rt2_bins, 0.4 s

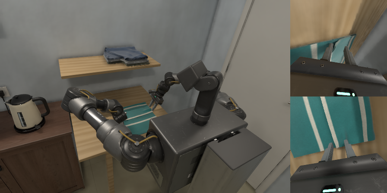R 610 -135 862, 10 37 -92, 99 0 11, 35. L 591 153 850, 70 -17 -70, 71 0 71, 35. Base. Camera -255 422 1623, 73 -41 -54, -45 -89 7

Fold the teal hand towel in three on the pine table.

0 122 126 139 128 130 130 174 112 129 131 127 134 128 173 128 128 128
